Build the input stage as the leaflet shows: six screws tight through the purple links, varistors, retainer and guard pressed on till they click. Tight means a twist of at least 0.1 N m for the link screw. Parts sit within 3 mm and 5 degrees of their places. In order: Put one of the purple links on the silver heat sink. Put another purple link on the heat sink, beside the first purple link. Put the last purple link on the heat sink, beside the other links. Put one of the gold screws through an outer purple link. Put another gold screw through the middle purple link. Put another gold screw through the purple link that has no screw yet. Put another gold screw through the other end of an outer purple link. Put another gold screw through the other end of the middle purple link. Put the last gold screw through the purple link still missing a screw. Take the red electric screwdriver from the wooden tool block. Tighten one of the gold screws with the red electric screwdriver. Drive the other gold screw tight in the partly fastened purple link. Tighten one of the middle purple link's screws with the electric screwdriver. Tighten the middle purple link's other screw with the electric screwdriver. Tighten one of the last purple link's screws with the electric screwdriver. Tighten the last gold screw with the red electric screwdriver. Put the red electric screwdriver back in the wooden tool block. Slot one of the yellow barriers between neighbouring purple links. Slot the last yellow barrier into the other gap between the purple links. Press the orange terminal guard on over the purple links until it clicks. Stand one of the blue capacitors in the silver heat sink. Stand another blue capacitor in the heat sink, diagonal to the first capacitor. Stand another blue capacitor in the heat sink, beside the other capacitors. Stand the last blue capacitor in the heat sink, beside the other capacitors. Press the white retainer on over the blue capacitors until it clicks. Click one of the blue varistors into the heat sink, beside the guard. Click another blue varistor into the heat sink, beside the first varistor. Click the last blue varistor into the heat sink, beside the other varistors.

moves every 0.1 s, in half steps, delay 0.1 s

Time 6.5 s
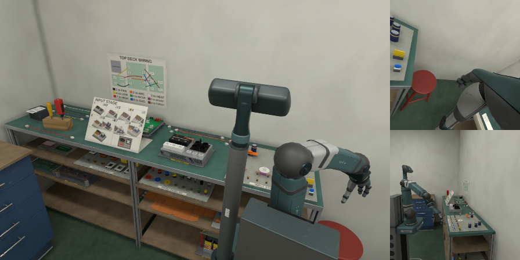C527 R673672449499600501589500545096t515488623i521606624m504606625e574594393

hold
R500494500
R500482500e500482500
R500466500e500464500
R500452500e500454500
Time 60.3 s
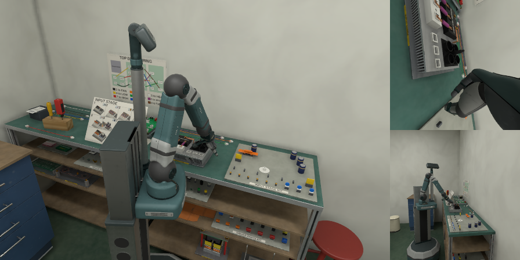C527 R544693551549587494501506600008t515530625i516563625m506543574e490573481

R582546430517536495500
R571542434515532495500
R557534443513526494500
R535522464507516495500
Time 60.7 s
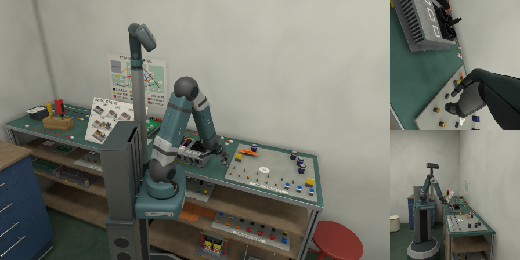C527 R557701538549587493523494597008t515530625i516563625m506543574e499576484

R517508483
hold
R502500498500500500500
hold
hold
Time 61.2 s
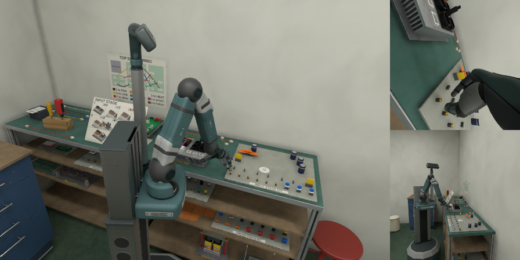C527 R559702536550586493526493596008t515530625i516563625m506543574e501577485

hold
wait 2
R502506500
R502512500500500500500
R504516501
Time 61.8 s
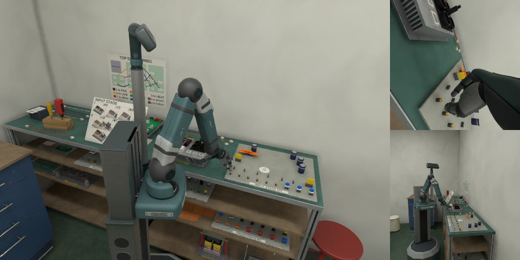C527 R560703536550586493526493596008t515530625i516563625m506543574e502578486

R504516501
R504516501
R504518501
R502522500
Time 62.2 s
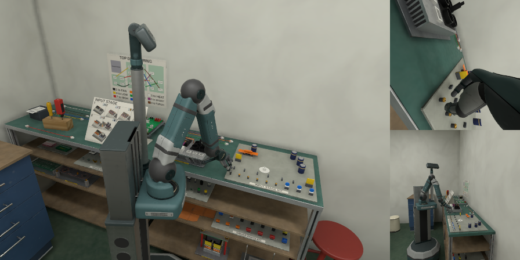C527 R560706536550586493526493596008t515530625i516563625m506543574e505580488

R500524498
R500518498
hold
R500500500
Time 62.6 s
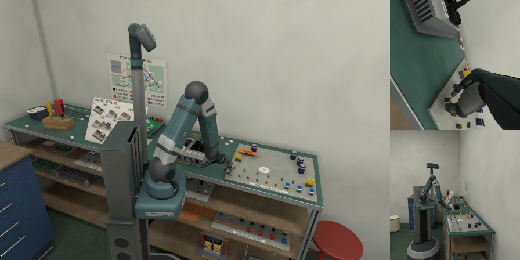C527 R561710536550586492526493596008t515530625i516563625m506543574e508582491

hold
Rt500507500i500495500
hold
Ri500495500
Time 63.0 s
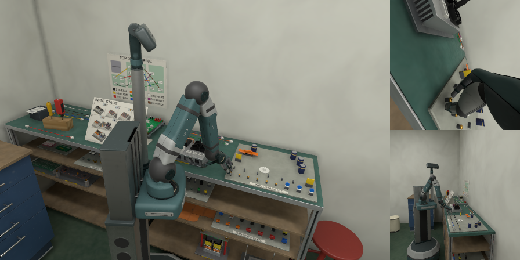C527 R561710536550586492526493596002t515534625i516560626m506543574e508582491

Rt500506499i501495500
R500500502t500502499i500498500
Rt500504499i500497499m500500499
R500500500m500500498
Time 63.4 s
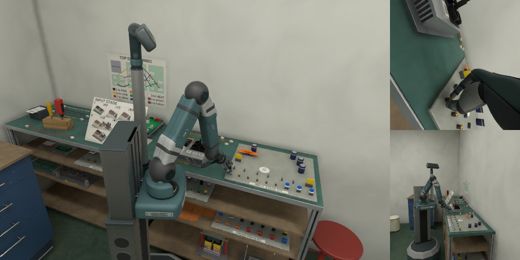C527 R561710537550586493526493596000t515535625i516558626m506543574e508582491

R500494500
R500472500i500499499m500500498
R500454500
R500462498t501503499m500500498
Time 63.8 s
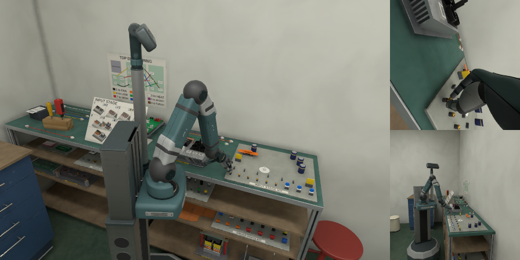C527 R561705537550586493526493596000t515536625i516559625m506543571e504579487

R500484498
hold
hold
R475484524500492500500
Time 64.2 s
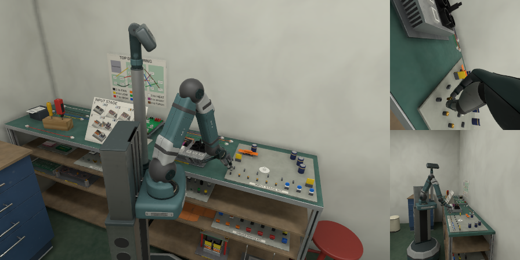C527 R561703536550586493526493596000t515536625i516559625m506543570e502578486

R450468550500482500500
R431456565500476500500
R423454567500474500500
R416454568502474500500
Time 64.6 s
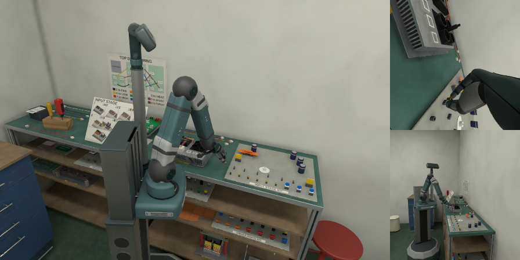C527 R549695548551586500512493599000t515536625i516559625m506543570e493575483

R410456567502472502500
R406466568500472502500
R402476568500470502500
R400488569500470502500
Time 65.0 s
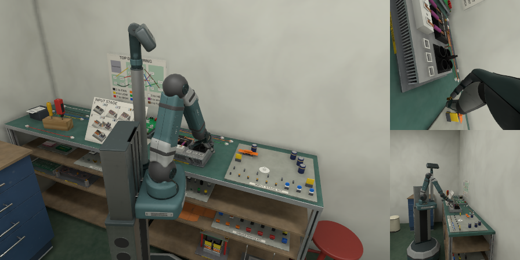C527 R531688561550586509493494600000t515536625i516559625m506543570e486573481

R398494569502472500500
R399500573502472502500
R401502575502472502500
R402502578500474502500
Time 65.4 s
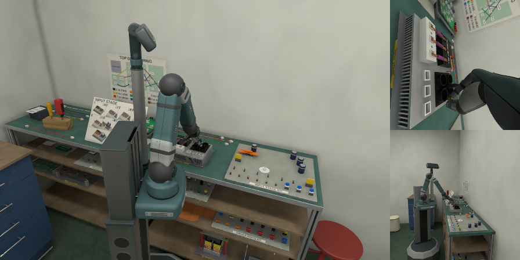C527 R512688576547586519474493596000t515536625i516559625m506543570e483574486

R403500576502474500500
R400500571502476500500
R396500568502476502500
R394500566500476502500
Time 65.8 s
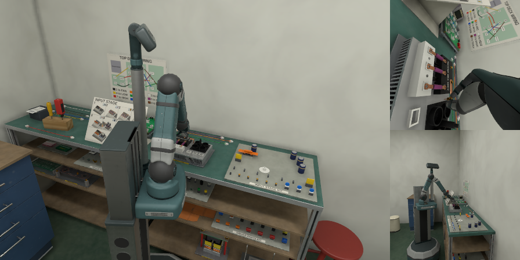C527 R494688590543586527458493590000t515536625i516559625m506543570e479576494

R397502562500478500500
R406506558502480500500
R420514550502484502500
R450524531
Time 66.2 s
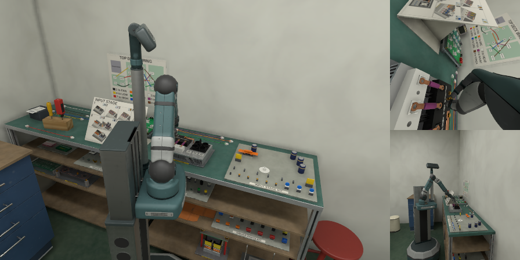C527 R476689602539586532446493584000t515536625i516559625m506543570e475580502

R477528512
R492520501
R496508499500498500500
hold
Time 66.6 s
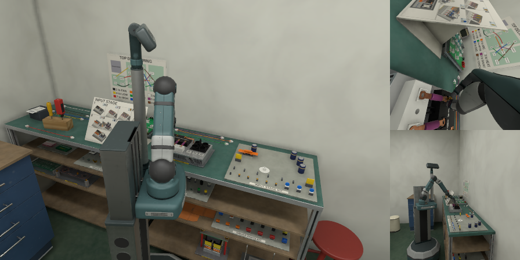C527 R473693604538586533445493583000t515536625i516559625m506543570e474582505

hold
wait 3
R500502500
hold
R500502500
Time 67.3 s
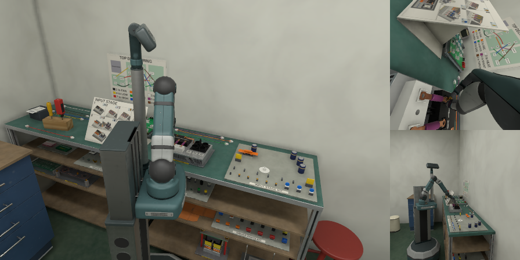C527 R473693604538586533445493583000t515536625i516559625m506543570e474582506

R500504500
R500506500
R500506500
hold
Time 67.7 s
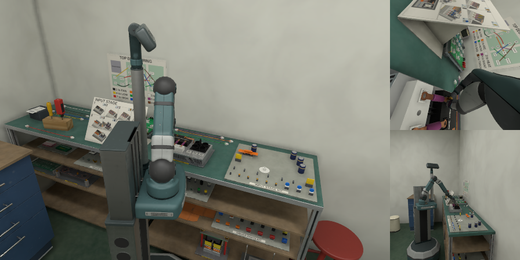C527 R473694604538586533445493583000t515536625i516559625m506543570e474583506

R500502498500500500500
hold
hold
hold
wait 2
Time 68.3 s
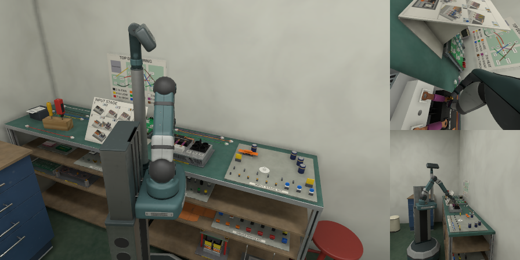C527 R473694604538586533445493583000t515537624i516559625m506543570e474583506

R500488500
R500478500
R500480500
hold
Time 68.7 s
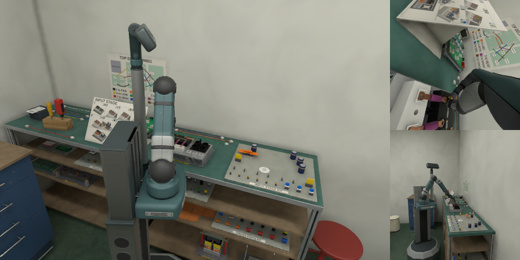C527 R473691604538586533444493583000t515537624i516559625m506543570e474582504

hold
hold
hold
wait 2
R512480500500502500500
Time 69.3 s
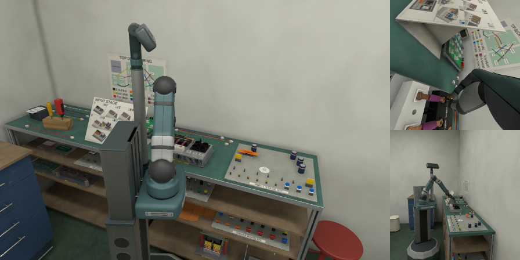C527 R473691604538586533445493583000t515537624i516559625m506543570e474582504

R529464497500506500500
R562462493500512500500
R590476488500518500500
R608484485500522500500
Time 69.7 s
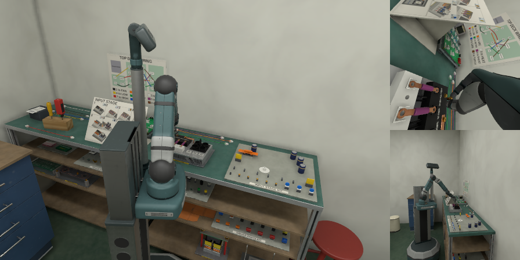C527 R484685603541586530451493587000t516537624i516559625m506543570e477579500

R613486482500524500500
R612484476500524500500
R613484472500524500500
R613488472500522498500
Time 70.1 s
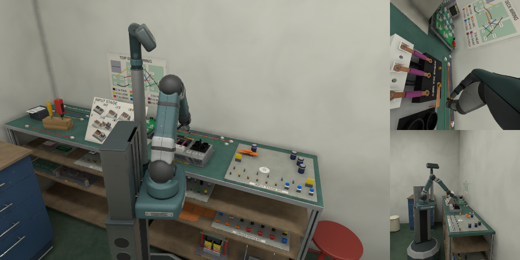C527 R506682598544587523466493594000t516537624i516559625m506543570e482578496

R615490472500522498500
R615492472500524498500
R617494473500524500500
R617496473498524500500
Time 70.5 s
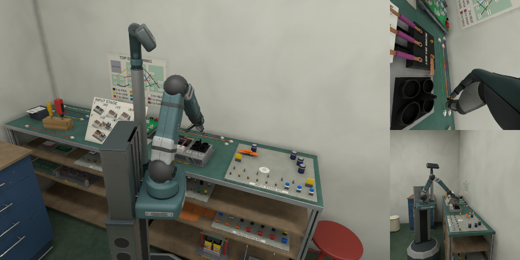C527 R528680593548586516482492598000t516537624i516559625m506543570e488578494

R616498475498522500500
R615500474500522498500
R615500474500522498500
R615500474500522498500
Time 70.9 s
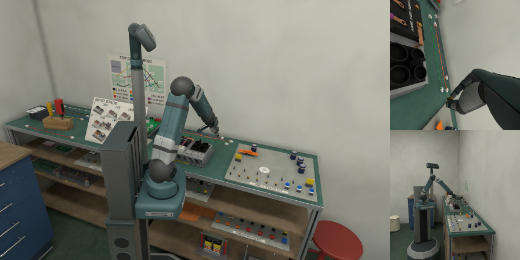C527 R551680588549587508497493600000t516537624i516559625m506543570e495579495

R616500475500520498500
R615506474500520498500
R613512474500520500500
R612522476500518500500
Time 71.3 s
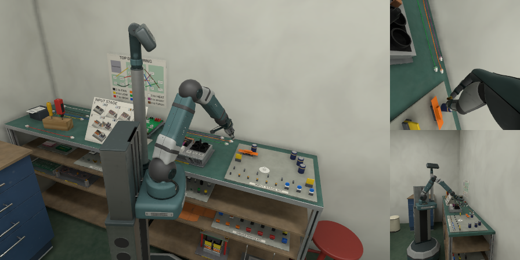C527 R573682583550587501511493599000t516537624i516559625m506543570e504583497

R610530477500516498500
R606540477500516498500
R604548478500516498500
R601552480500514498500
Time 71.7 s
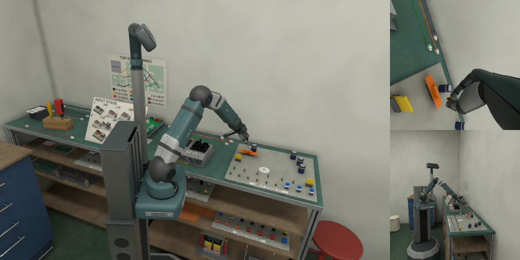C527 R595689578550587495523493597000t516537624i516559625m506543570e515591501

R600554478500514498500
R598552475500514498500
R594550473500514500500t499502499i500497499
R584544473500512500500
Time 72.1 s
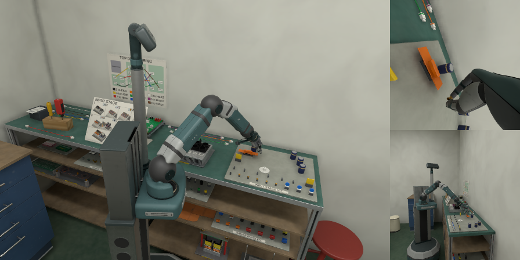C527 R614700573549587490532493595000t515537624i516559625m506543570e527603504

R569536476500510498500
R539522485
hold
hold
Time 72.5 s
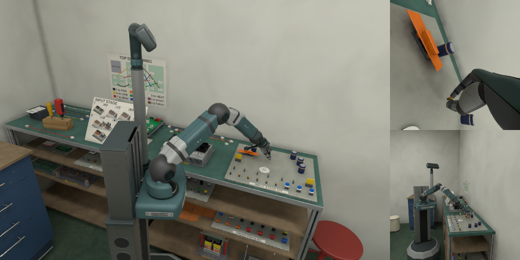C527 R624705570549586488536493593000t515536624i516558625m506543570e533609504

hold
hold
R500500500
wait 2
R468484510500496500500
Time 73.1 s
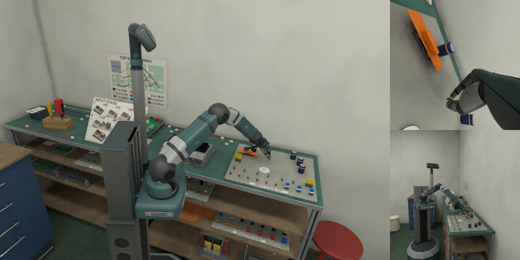C527 R624705570549586488536493593000t515536624i516558625m506543570e533609504

R435466523500490500500
R409450528500488500500t501503500
R404450527500486500500
R400450524500486500500
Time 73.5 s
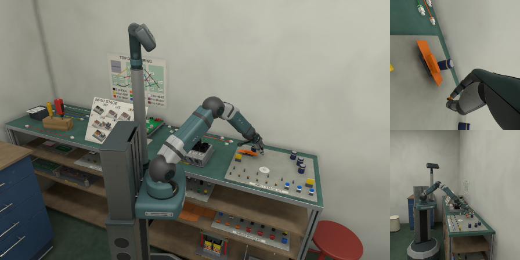C527 R608697575550586492529493596000t515536625i516558625m506543570e524599504

R396450524500486502500
R394450521500486502500
R395452519500484502500
R392460521500484500500
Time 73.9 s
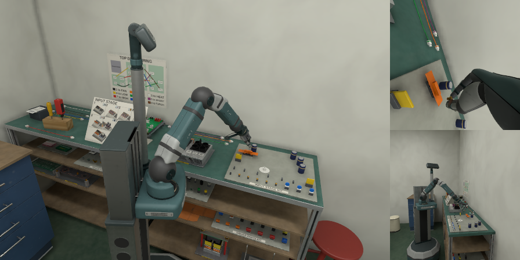C527 R587687579551586497518492598000t515536625i516558625m506543570e511588500

R388468522500482502500
R386480524498482502500
R385488526498480502500
R385496528500480500500
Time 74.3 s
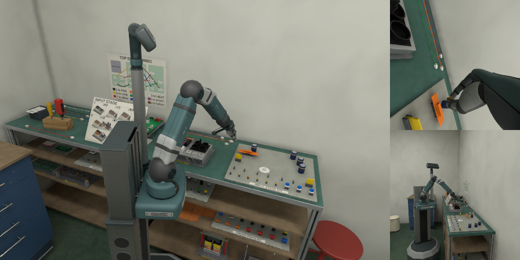C527 R565682584551586503505493600000t515536625i516558625m506543570e500582497

R385498530500478500500
R384500532500478502500
R384500534500478502500
R384500536500478502500
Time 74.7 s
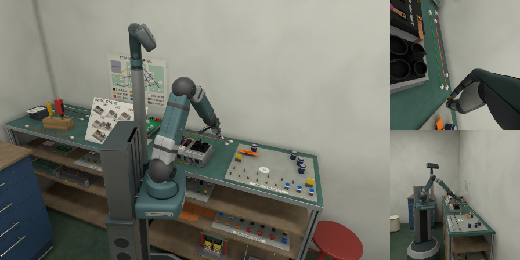C527 R542682590550586511490493599000t515536625i516558625m506543570e493579496

R384500534500476500500
R384500532500476500500
R383500529500476502500
R382500523500478502500
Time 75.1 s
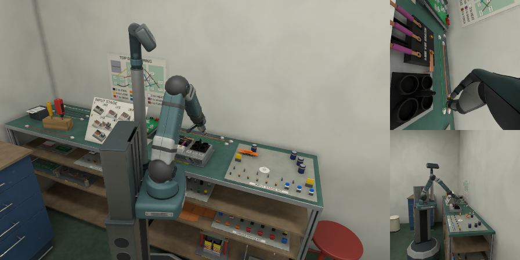C527 R520682596547586519474493596000t515536625i516558625m506543570e486578496

R381500519502476502500
R379502515502476500500
R379506515500476500500
R381516517500476502500
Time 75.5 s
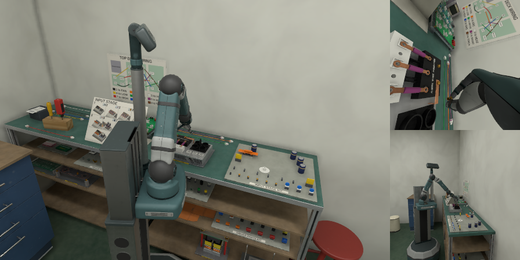C527 R496682600544586527458493591000t515536625i516558625m506543570e480578496

R385524518500478502500
R397534518500480502500
R416538515500484500500
R448540509500490500500
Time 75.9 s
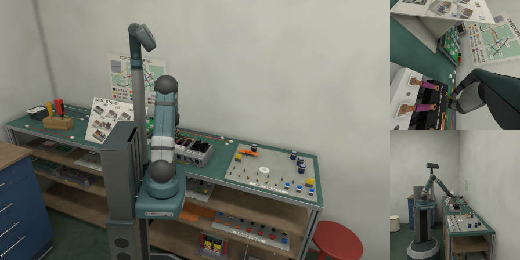C527 R476688604539586532446493584000t515536625i516558625m506543570e475580502

R475534502
R492520499
hold
hold
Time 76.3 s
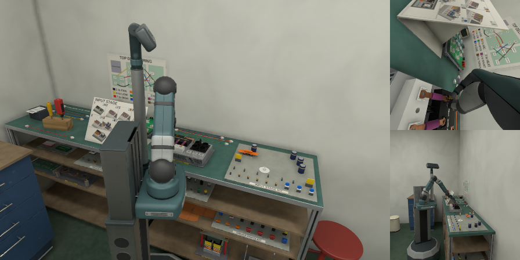C527 R473693604539586533445493583000t515536625i516558625m506543570e474582505

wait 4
R500500502
R500502502
R500504500
R500504500
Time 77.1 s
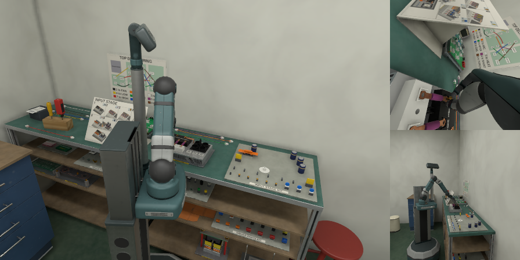C527 R473693604538586533445493583000t515536625i516558625m506543570e474582506

R500504500
R500504500
R500504498
hold
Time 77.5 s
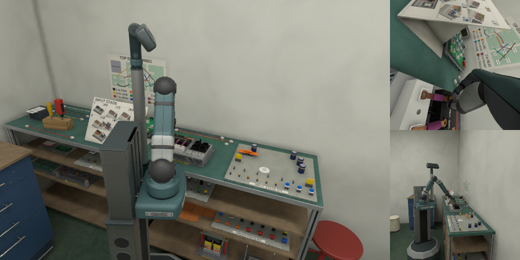C527 R473694604538586533445493583000t515536625i516558625m506543570e474583506

R500502498500500500500
hold
hold
hold
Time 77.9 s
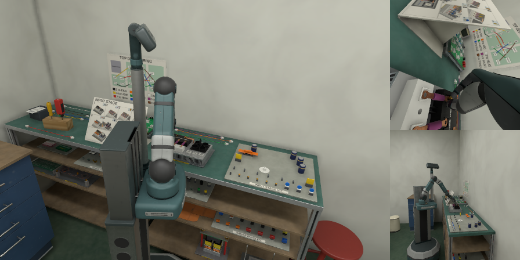C527 R473694604538586533445493583000t515537625i516559625m506543570e474583506

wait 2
Rt501501500i500499500
Rt500499500i500499500
Rt500498500i500502500
Rt500495500i500504500
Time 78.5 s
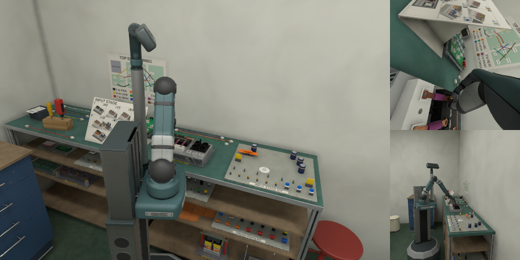C527 R473694604538586533445493583000t515536625i516559625m506543570e474583506

hold
hold
Ri499500500
hold
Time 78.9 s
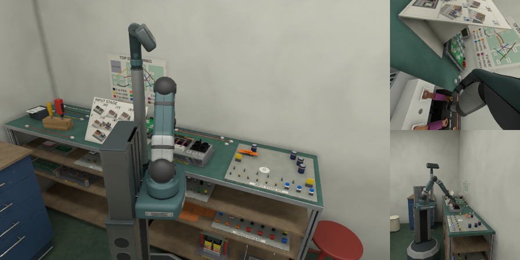C527 R473695604538586533445493583006t515531625i515562625m506543571e474583506

Rt501498500m500500502
Rt500498500
Ri500501500m500500502
Rm500500502
hold
R504488499
R511470494500502500500
R534462480500508500500
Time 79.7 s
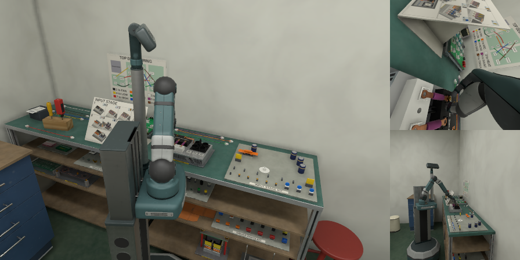C527 R474692604539586533445493583008t515530625i515563625m506543573e474582505

R564472461500514500500m500500501
R587486447500518500500
R595492438500520500500
R594492432500522500500
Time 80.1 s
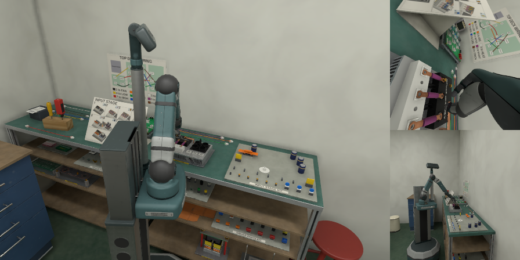C527 R489688594542586528455493589008t515530625i515563625m506543574e478577496

R594490430500522500500
R596492430500524500500
R598496431498524500500
R598498432498526500500
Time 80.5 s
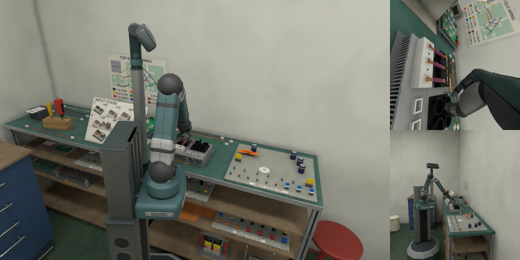C527 R507687580545586521470492595008t515530625i515563625m506543574e482574487

R600500433498526498500
R600500431500528498500
R600500431500528498500
R600502431498528500500
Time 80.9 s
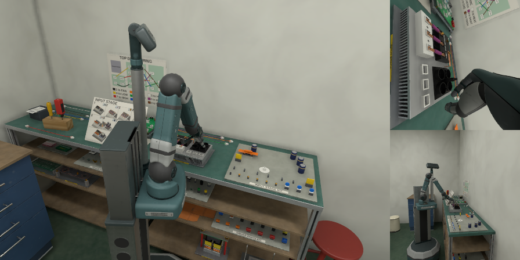C527 R526687566549586513488492599008t515530625i515563625m506543574e485573481

R600504433498528500500
R600514433500530500500
R599524435500528498500
R599536437498528498500
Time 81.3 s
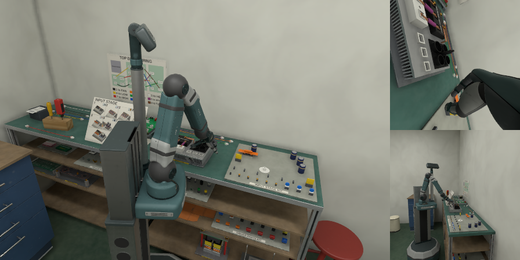C527 R544689553550587503508493599008t515530625i515563625m506543574e489573480

R597544438498526498500
R593550438500526498500
R589550435500526498500
R581548436500524500500
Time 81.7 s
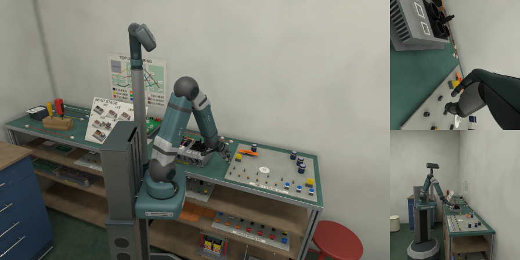C527 R562699541550586494525493596008t515530625i515563625m506543574e500577485

R570542440498520500500
R549530456500514498500
R525514474500508498500
hold
